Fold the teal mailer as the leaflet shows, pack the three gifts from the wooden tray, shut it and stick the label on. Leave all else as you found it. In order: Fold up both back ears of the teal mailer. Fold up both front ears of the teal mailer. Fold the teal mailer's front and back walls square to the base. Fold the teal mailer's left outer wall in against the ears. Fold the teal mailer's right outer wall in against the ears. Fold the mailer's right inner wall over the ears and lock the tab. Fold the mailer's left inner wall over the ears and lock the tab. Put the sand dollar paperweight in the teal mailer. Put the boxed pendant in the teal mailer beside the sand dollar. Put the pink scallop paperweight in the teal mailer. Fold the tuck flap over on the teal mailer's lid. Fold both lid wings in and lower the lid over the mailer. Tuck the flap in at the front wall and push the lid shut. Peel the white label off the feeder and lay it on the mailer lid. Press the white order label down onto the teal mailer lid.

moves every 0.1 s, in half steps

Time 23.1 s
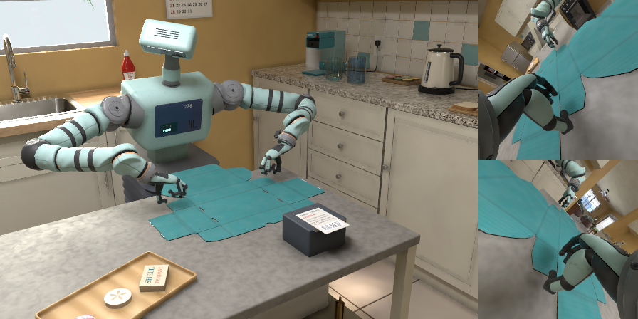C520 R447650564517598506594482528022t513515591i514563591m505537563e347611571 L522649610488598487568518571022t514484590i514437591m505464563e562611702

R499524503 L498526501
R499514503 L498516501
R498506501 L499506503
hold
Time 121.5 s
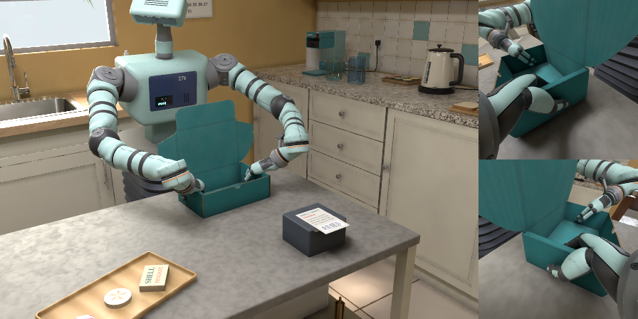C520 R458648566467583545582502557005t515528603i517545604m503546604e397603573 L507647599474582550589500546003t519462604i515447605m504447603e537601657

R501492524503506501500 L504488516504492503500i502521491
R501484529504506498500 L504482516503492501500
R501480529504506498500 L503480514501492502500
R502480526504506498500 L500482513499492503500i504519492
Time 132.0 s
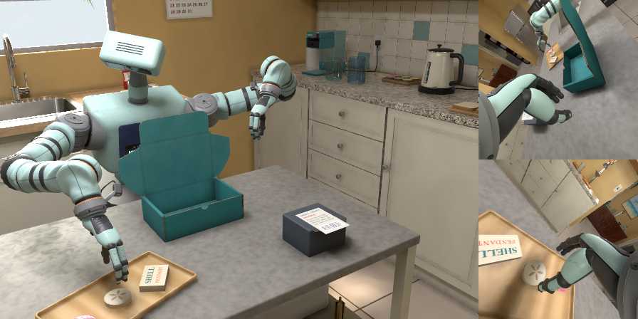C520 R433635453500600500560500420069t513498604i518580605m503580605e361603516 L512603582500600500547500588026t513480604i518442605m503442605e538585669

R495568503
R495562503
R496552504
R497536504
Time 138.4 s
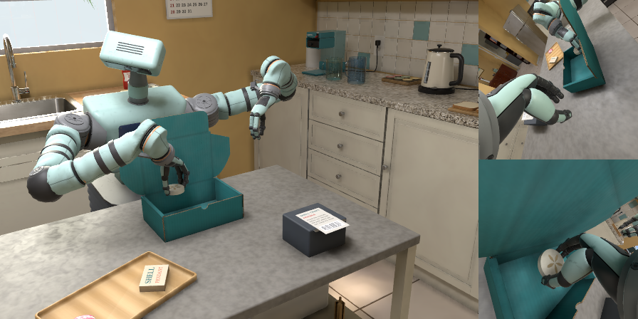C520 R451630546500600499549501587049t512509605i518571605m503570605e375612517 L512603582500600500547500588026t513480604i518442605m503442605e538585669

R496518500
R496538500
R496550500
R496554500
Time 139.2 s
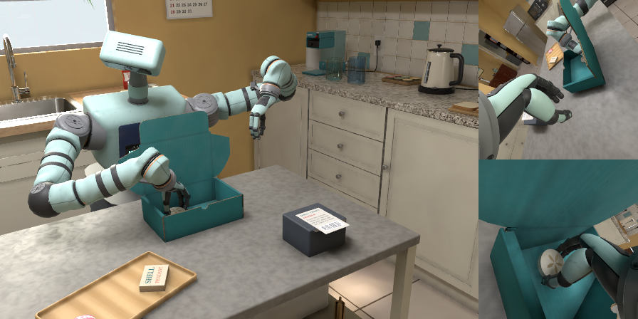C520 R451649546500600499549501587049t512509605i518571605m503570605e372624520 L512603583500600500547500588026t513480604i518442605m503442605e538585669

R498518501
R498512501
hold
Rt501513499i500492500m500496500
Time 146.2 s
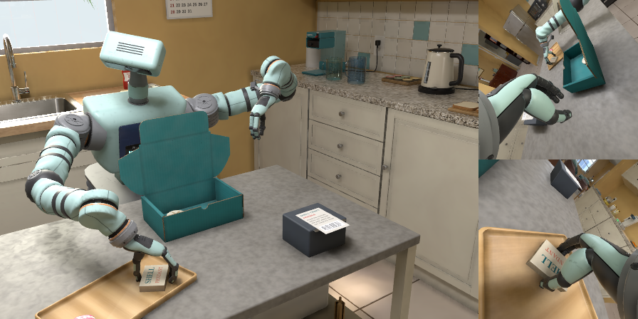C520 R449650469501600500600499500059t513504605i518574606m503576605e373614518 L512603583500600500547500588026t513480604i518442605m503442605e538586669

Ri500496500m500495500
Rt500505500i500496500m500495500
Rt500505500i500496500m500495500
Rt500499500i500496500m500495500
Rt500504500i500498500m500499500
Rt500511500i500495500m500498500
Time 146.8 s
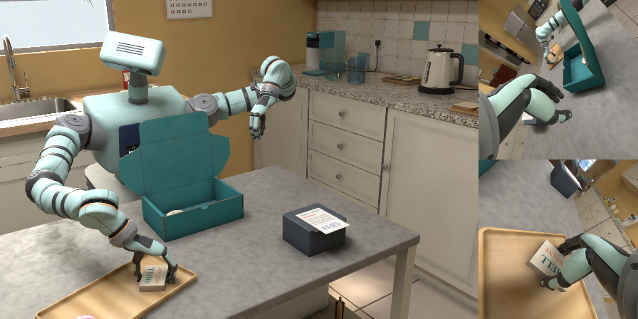C520 R449650469501600500600499500052t513506605i518571606m503571605e373614518 L512603583500600500547500588026t513480604i518442605m503442605e538586669

Rt501518498i500491499m500496499
Rt501518498
Rt501518498i500489499m501493499
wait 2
R497478504
R496456504500498500500
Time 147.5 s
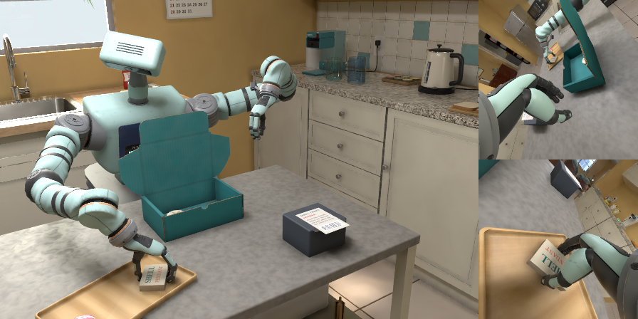C520 R449649469500600500600500500050t513508604i518570605m504571605e373613517 L512603582500600500547500588026t513480604i518442605m503442605e538586669

R493434508500496500500
R488418513500494500500
R477410525500488500500
R465410538500482500500
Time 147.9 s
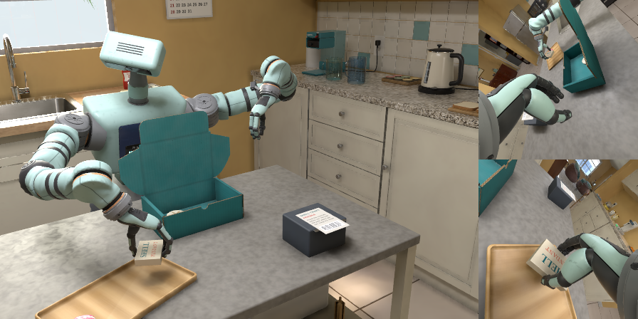C520 R446632472500600499600500505050t513508604i518570605m504571605e370606516 L512603582500600500547500588026t513480604i518442605m503442605e538585669

R450422552502474499500e455468496
R439436565502466499500
R429454576503462501500
R422470585503458501500
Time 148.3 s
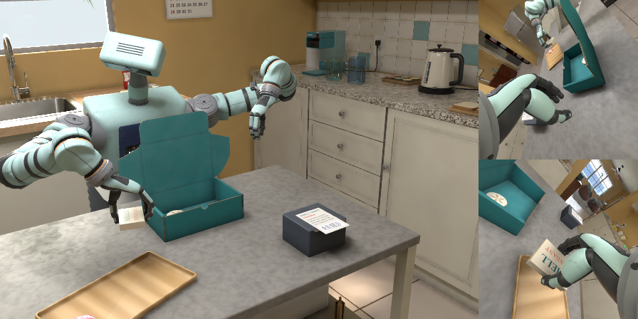C520 R434619486501600499596500528050t513508604i518570605m504571605e356601516 L512603582500600500547500588026t513480604i518442605m503442605e538586669

R422482589503456501500
R431490589503456501500
R457498587503462501500
R488502582504468503500
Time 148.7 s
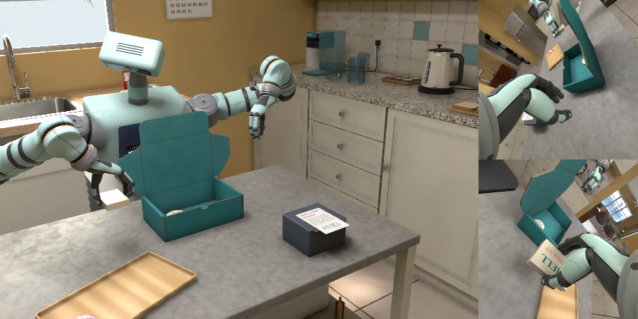C520 R420617505501600498583500556050t513508604i518570605m504571605e342601520 L512603582500600500547500588026t513480604i518442605m503442605e538586669

R526504579504474503500
R559504576503482501500
R583506575502488499500
R595506573502490499500
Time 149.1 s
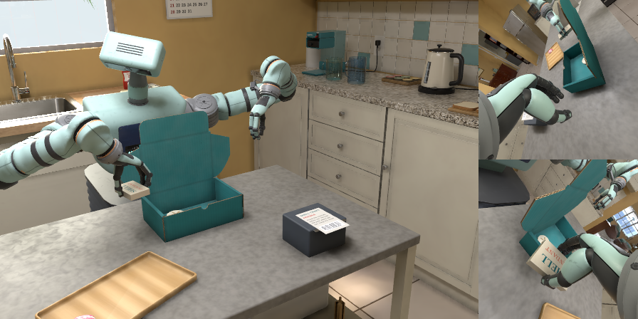C520 R431618521500600499574501568050t513508604i518570605m504571605e351602517 L512603582500600500547500588026t513480604i518442605m503442605e538586669

R600506573502490499500
R600506573502492499500
R599508571501492497500
R596510570501492497500
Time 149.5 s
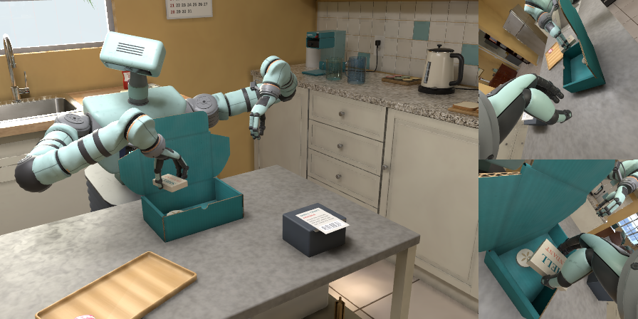C520 R453620536500600500569500573050t513508604i518570605m504571605e373604516 L512603582500600500547500588026t513480604i518442605m503442605e538586669

R587516566501492497500t502517498m499493499
R577524560499494498500
R560532548499496498500
R542532535
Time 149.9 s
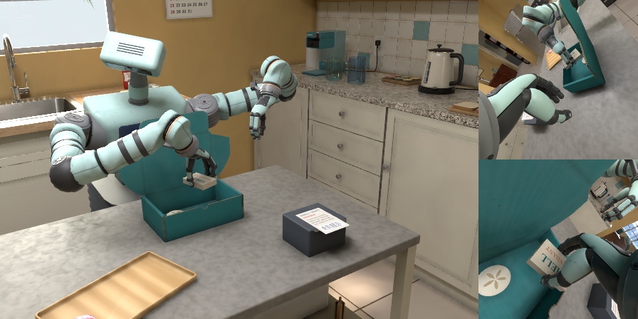C520 R471626549499600500565501576050t514508605i518570605m503571605e390607520 L512603583500600500547500588026t513480604i518442605m503442605e538586669

R522520520
R505506506
hold
hold
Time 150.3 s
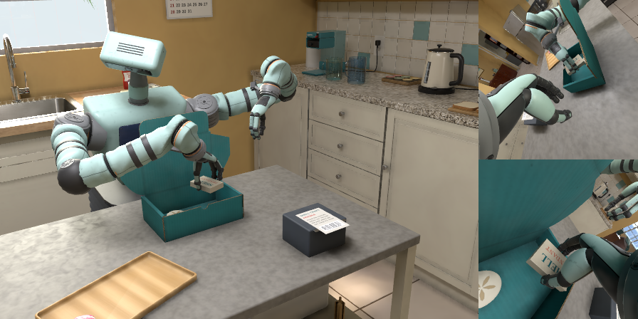C520 R474629551500600500565500576050t514508605i518570605m503571605e393609521 L512603583500600500547500588026t513480604i518442605m503442605e538586669

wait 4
Rt500517498
hold
hold
R498516501
R498538501
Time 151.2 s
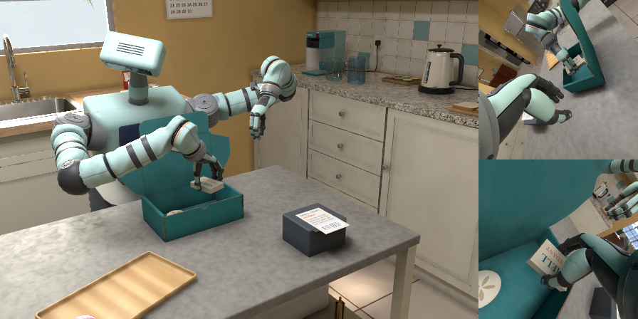C520 R474631551500600500565500576050t514508605i518570605m503571605e393610521 L512603583500600500547500588026t513480604i518442605m503442605e538586669

R497550504
R499554503
R498550501
R498544501
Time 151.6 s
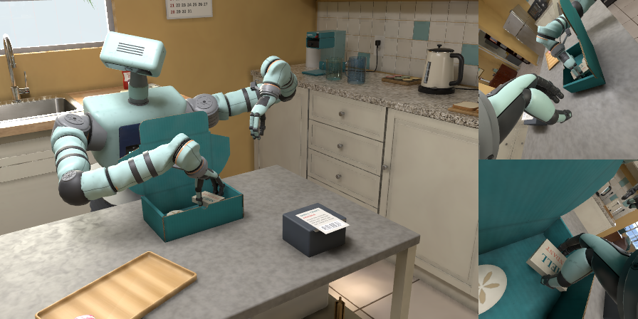C520 R474643551500600500565500576050t514508605i518570605m503571605e392618523 L512603582500600500547500588026t513480604i518442605m503442605e538586669

R496534502t499517498m501493499
R496528502
R498520501
R498512501
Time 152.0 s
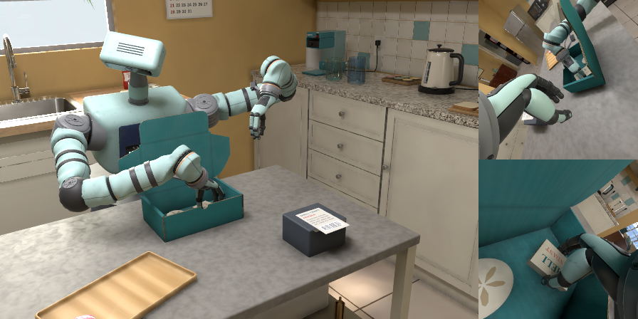C520 R474650551500600500565500576050t512508604i518570605m504571605e391622524 L512603583500600500547500588026t513480604i518442605m503442605e538586669

hold
Rt500513499i500492500m500495500
Rt500504500i500497500m500498500
Rt500499500i500501500m500501500
Rt500499500i500501500m500501500
Rt500499500i500502500m500502500
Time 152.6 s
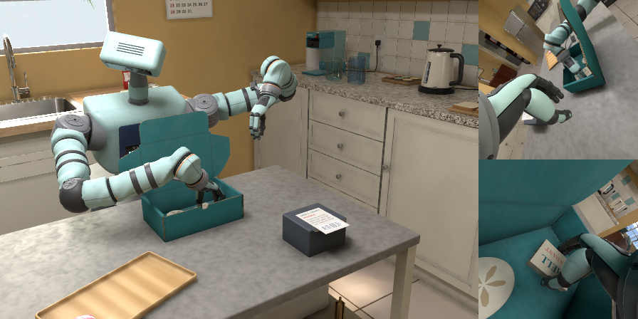C520 R474651552500600500565500576053t512506604i518572605m504572605e391623524 L512603583500600500547500588026t513480604i518442605m503442605e538586669

Rt500498500i500503500m500503500
Rt500494500i500505500m500506500
Rt500495500
Rt500497500
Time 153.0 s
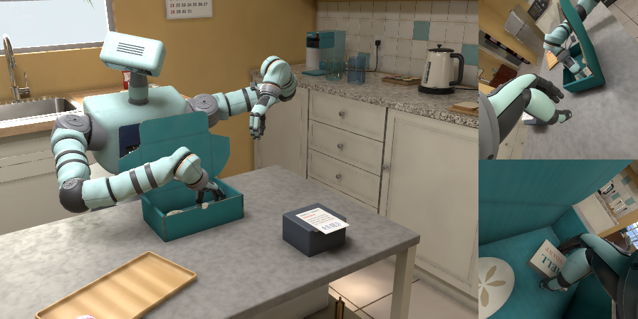C520 R474650552500600500565500576063t512502605i518576606m503577605e391623524 L512603583500600500547500588026t513480604i518442605m503442605e538586669

Rm500501500
Rm500499500
Rm500499500
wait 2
R496476500
R496452500500498500500
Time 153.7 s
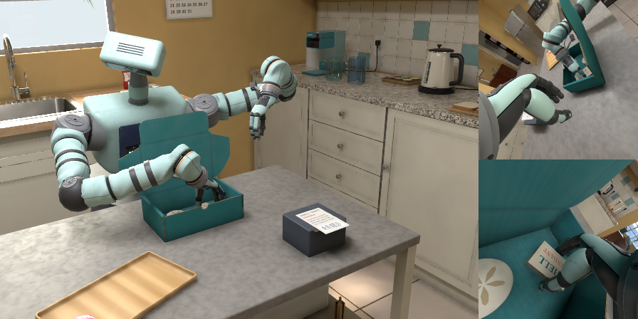C520 R474647551500600500565500576064t512501605i518577605m503578605e391622523 L512603582500600500547500588026t513480604i518442605m503442605e538586669

R493432499
R488418495t500499500i500502500m500502500
R478412487502502499500
R465416475502504499500m500501500
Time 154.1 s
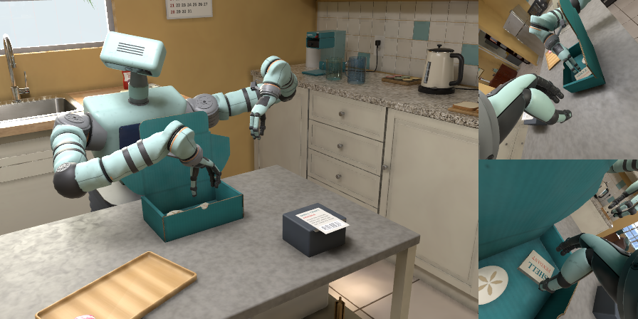C520 R471630549501600500565500576066t512500605i518579606m503579605e390611521 L512603583500600500547500588026t513480604i518442605m503442605e538586669

R445432463500508500500e455468482
R428448451500512500500
R416468441500516500500
R407482435501520502500
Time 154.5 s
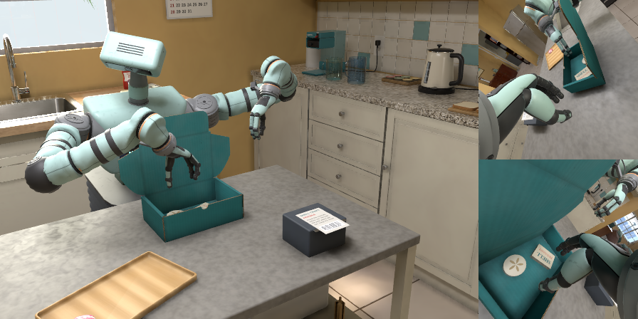C520 R455620538501600500573499569066t512500605i518579606m503579605e375605516 L512603582500600500547500588026t513480604i518442605m503442605e538586669

R401488433501520502500
R400490432501520502500
R400492432501520502500
R401492433501522502500
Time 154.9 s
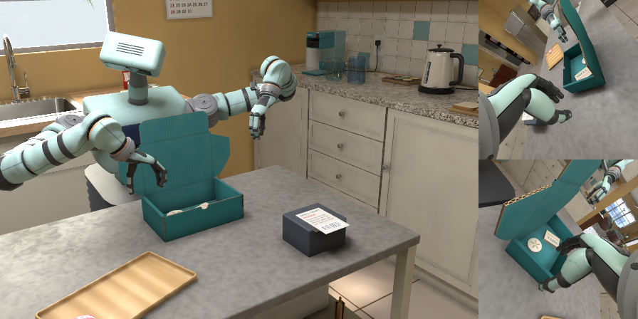C520 R434619522501600500583499556066t512500605i518579606m503579605e352603517 L512603582500600500547500588026t513480604i518442605m503442605e538586669

R405490432499524503500
R414490427499526503500
R432494420501534502500
R452496410501544502500
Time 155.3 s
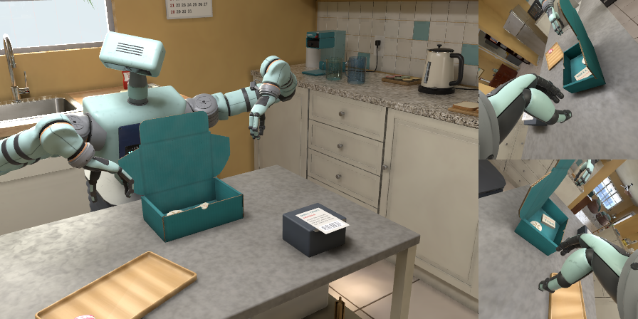C520 R417617506501600501594499535066t512500605i518579606m503579605e335599522 L512603582500600500547500588026t513480604i518442605m503442605e538586669

R476496400499556503500
R495498393498566501500
R507500389498574501500
R512502386498576501500
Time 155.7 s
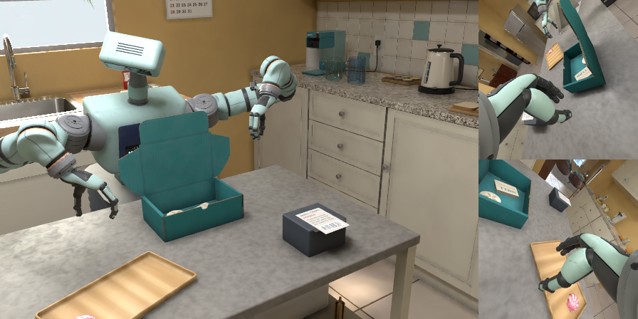C520 R416617482500600502599500485066t512500605i518579606m503579605e335598522 L512603582500600500547500588026t513480604i518442605m503442605e538586669

R514506385498576501500
R514512385496576500500
R514518385496576500500
R513524388496576502500
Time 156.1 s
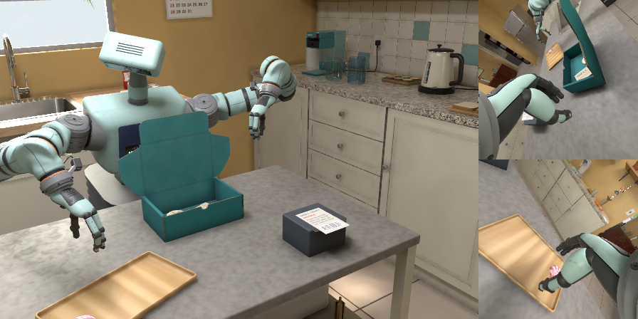C520 R419620456501600502575501434066t512500605i518579606m503579605e347597518 L512603582500600500547500588026t513480604i518442605m503442605e538586669

R513526393496574502500
R514524399496568500500
R511520411494558501500
R509516430495548503500
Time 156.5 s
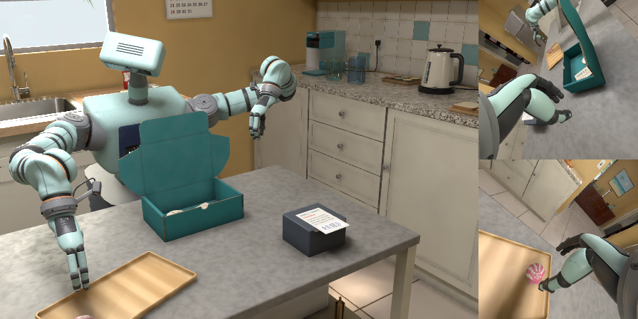C520 R422625435501600502537501407066t512500605i518579605m503579605e368596516 L512603582500600500547500588026t513480604i518442605m503442605e538586669

R504508464495528503500
R501502493
R496500502496502502500
hold
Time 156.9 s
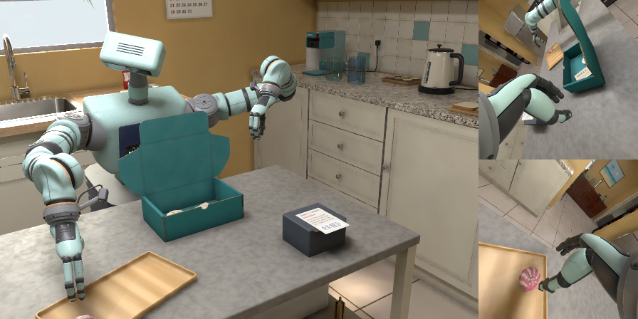C520 R422626432500600500529500404066t512500605i518579606m503579605e377594517 L512603583500600500547500588026t513480604i518442605m503442605e538586669

hold
hold
hold
R497498508
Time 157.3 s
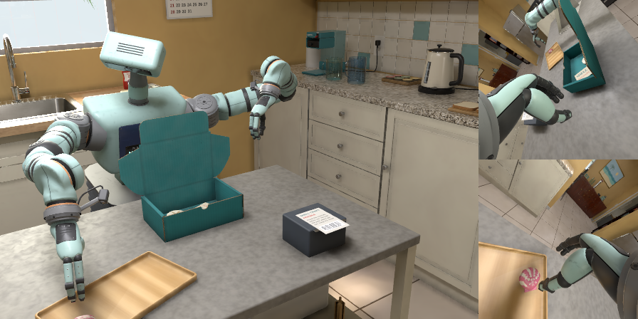C520 R423626432500600500529500404066t512500605i518579605m503579605e378594517 L512603582500600500547500588026t513480604i518442605m503442605e538586669

hold
R497498508
hold
hold
hold
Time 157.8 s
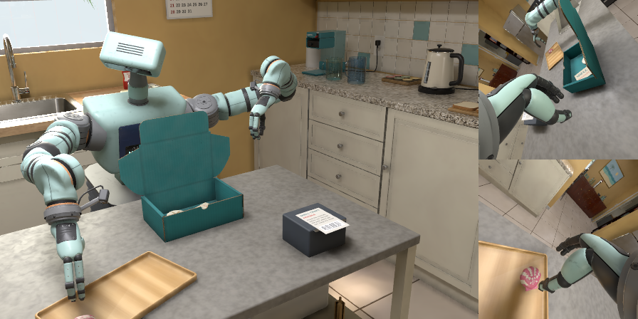C520 R422627432500600500529500404066t512500605i518579606m503579605e376595516 L512603582500600500547500588026t513480604i518442605m503442605e538586669

R495526507500510500500t500502500i500499500m500499500
R491556509500520500500t501507500i499496500m500498500
R488570508502522499500t500502500i500499500m500499500
R490570507502520499500t500499500m500499500
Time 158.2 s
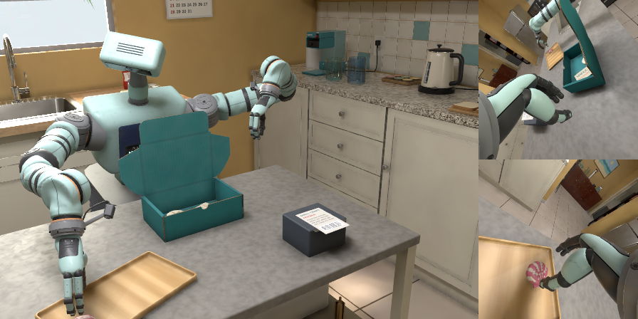C520 R421637433500600500518500402061t513504605i518576605m504578605e373600516 L512603582500600500547500588026t513480604i518442605m503442605e538586669

R495560507500512500500i500501500
R496548506500506500500
R497534504
R497522504
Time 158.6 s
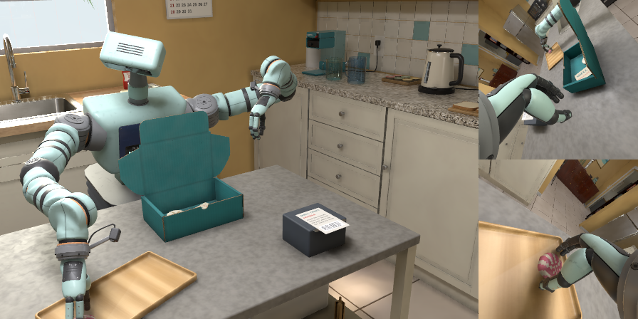C520 R421649433500600501512501401063t512501605i518577606m504577605e373606516 L512603582500600500547500588026t513480604i518442605m503442605e538586669

R498510505
hold
hold
R499500503500500500500t500502500i500498500m500497501
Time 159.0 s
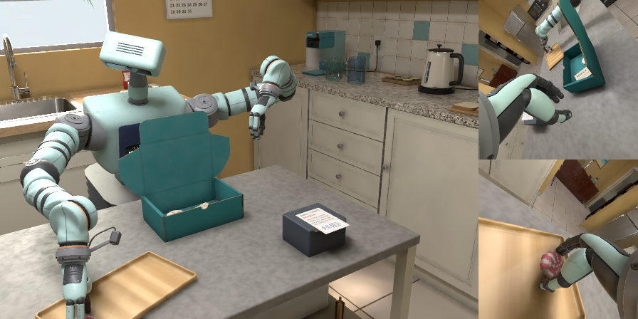C520 R421650433500600500512500401064t512501605i518577606m503578605e372607516 L512603583500600500547500588026t513480604i518442605m503442605e538586669

Rt500504500i500496500m500494501
Rt500504500i500496500m500495500
Rt500504500i500496500m500495500
Rt500504500i500496500m500495500
Rt500504500i500496500m500495500
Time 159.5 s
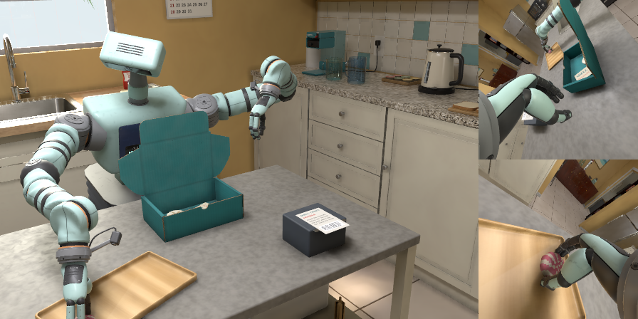C520 R421650433500600500512500401055t513506605i518572605m503574605e372607516 L512603582500600500547500588026t513480604i518442605m503442605e538586669

Rt500504500i500495500m500495500
Rt500504500m500495500
Rt500504500i500495500m500495500
Rt500504500m500495500
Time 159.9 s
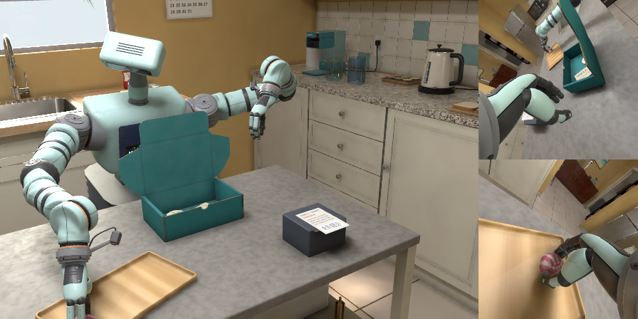C520 R421650433500600500512500401047t513510605i518570605m503569605e372607516 L512603583500600500547500588026t513480604i518442605m503442605e538586669

Rt500504500i500495500m500495500
Rt500499500m501500500
Rt500502500i500499500m501500500
Rt500507500i500496500m500498500
Rt501512498i500494499m500496499
Rt501513498i500492499
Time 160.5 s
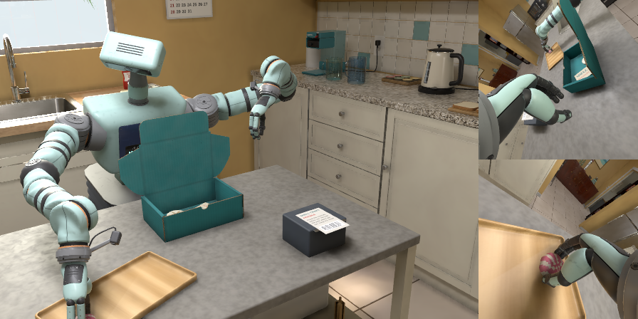C520 R421650433500600500512500401043t513512604i518568605m504567605e372607516 L512603583500600500547500588026t513480604i518442605m503442605e538586669

Rt501513498i500491499m500494499
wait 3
R497498504
R497492504
R497486504
R497478504
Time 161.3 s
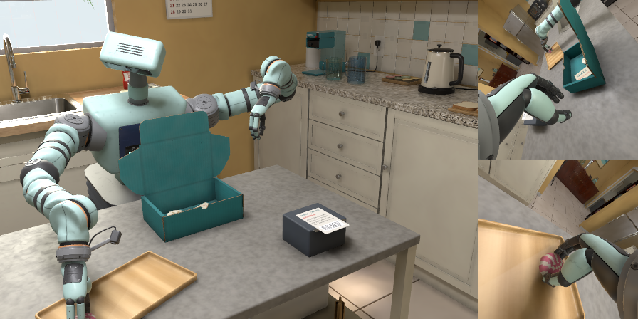C520 R421649433500600500512500401042t513512604i518567605m503566605e372606516 L512603582500600500547500588026t513480604i518442605m503442605e538586669

R497474504
R497472504
R497474504
R497478504
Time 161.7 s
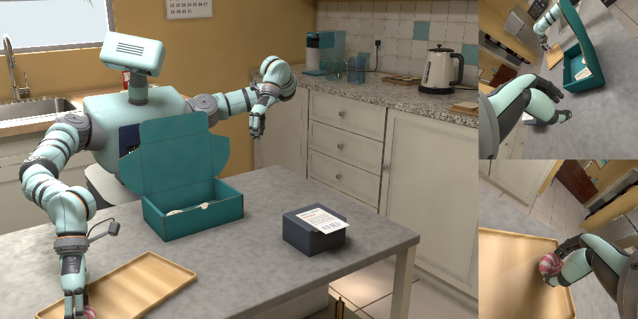C520 R421644433500600500512500401042t513512604i518567605m503566605e372604516 L512603582500600500547500588026t513480604i518442605m503442605e538586669

R497486504
R497492504
hold
hold
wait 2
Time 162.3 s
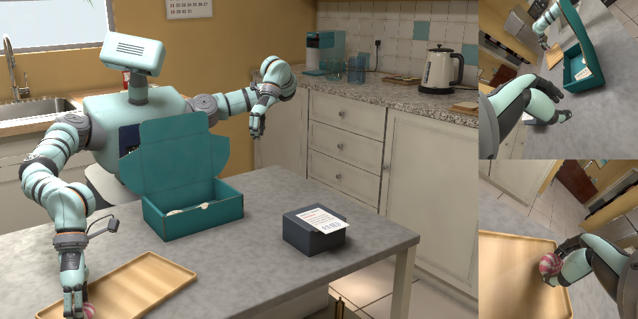C520 R421643433500600500512500401042t513512604i518567605m503566605e372603516 L512603582500600500547500588026t513480604i518442605m503442605e538586669

R497470513500494500500
R497442521500486500500e477474498
R496426536500474500500
R495424552502464499500
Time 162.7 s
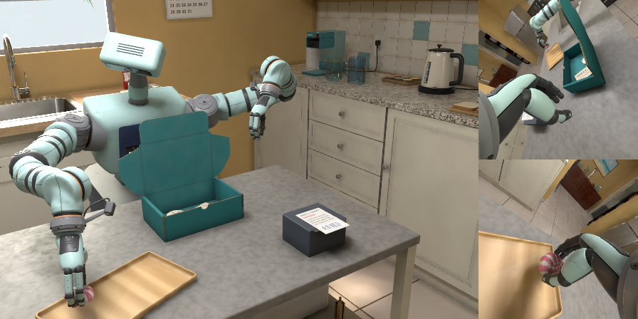C520 R420633437500600500522500403042t513512604i518567605m503566605e366599516 L512603582500600500547500588026t513480604i518442605m503442605e538586669

R491428570502452499500
R490438586502442499500
R490454599502432499500
R489466611502424499500
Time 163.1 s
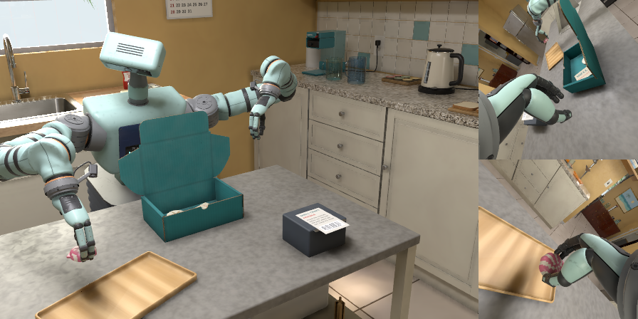C520 R419620455500600499560499420042t513512604i518567605m503566605e348596518 L512603582500600500547500588026t513480604i518442605m503442605e538586669

R489474615502422499500
R491480615504422498500
R491488615504422500500
R490492613504420500500
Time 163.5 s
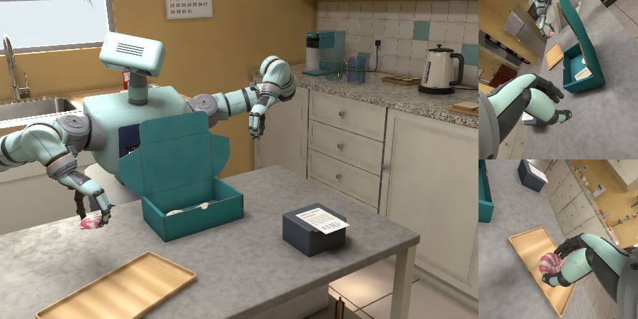C520 R417616480500600499594499467042t513512604i518567605m503566605e335596522 L512603582500600500547500588026t513480604i518442605m503442605e538586669

R493496611504422500500
R503498608503426501500
R522500601503432501500
R541502594504440500500
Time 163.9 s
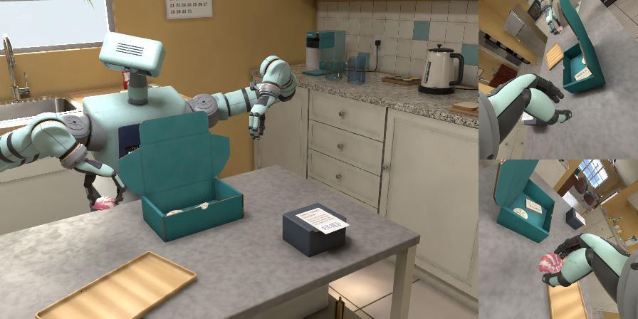C520 R418616503500600499598500521042t513512604i518567605m503566605e333598523 L512603582500600500547500588026t513480604i518442605m503442605e538586669

R564508582504450500500
R584510574502458499500
R596510570502462499500
R597512567502466499500
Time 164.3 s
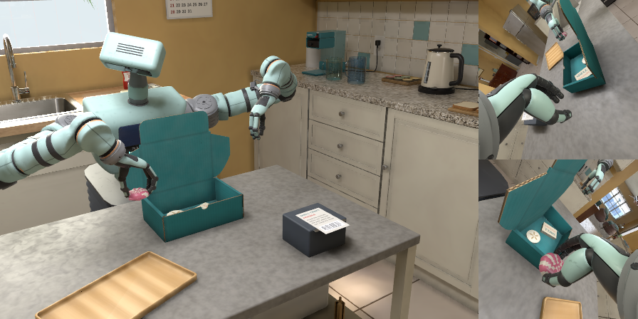C520 R435619519500600500585500553042t513512604i518567605m503566605e351602517 L512603582500600500547500588026t513480604i518442605m503442605e538586668

R589520560499470498500
R581528553499476498500
R564534542501484497500
R545534531501490497500
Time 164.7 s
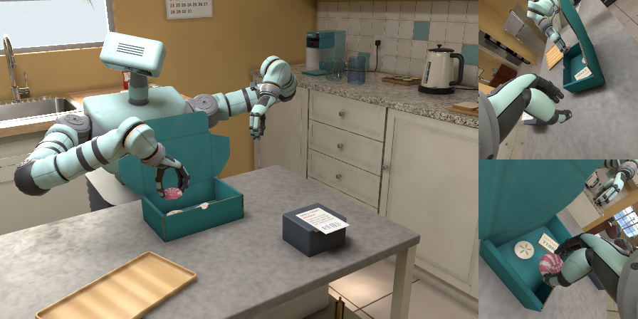C520 R453625530500600500574500568042t513512604i518567605m503566605e370607516 L512603583500600500547500588026t513480604i518442605m503442605e538586669

R522520518
hold
hold
hold
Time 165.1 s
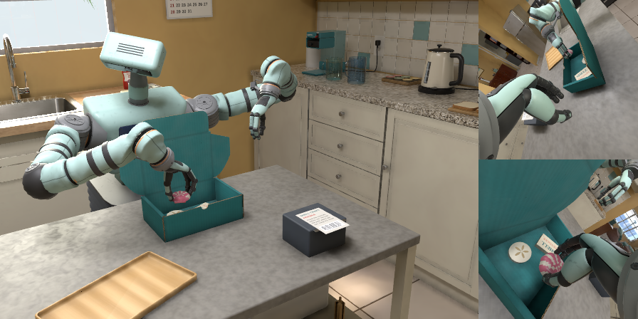C520 R457628533500600500572499569042t513512604i518567605m503566605e373609517 L512603583500600500547500588026t513480604i518442605m503442605e538586669

hold
hold
R498496496
hold
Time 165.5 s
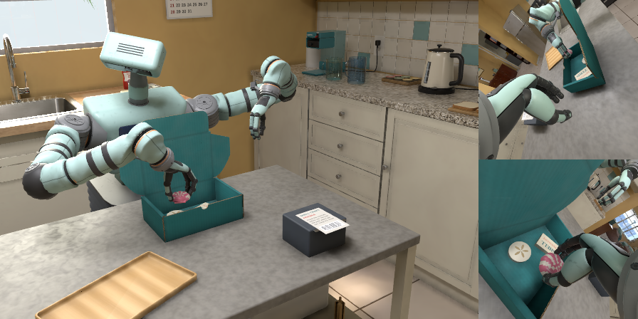C520 R457628532501600501572499569042t513512604i518567605m503566605e373609516 L512603582500600500547500588026t513480604i518442605m503442605e538586669

hold
hold
R496518502
R496538500
R496550500
